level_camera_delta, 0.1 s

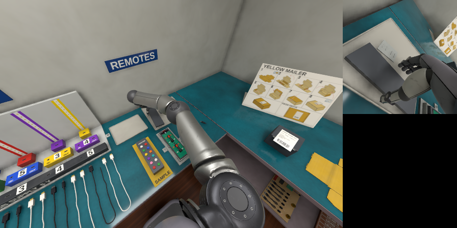R -117 552 530, -1 100 -1, 89 1 46, 70, tips 13 -2 105, 17 81 106, 3 81 105, -11 81 102. Base. Head -36 47. Camera 591, 0 73 68, 100 0 0

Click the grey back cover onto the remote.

R501517501500500501501t500500500i500500500m500500500r500500500 B500500500
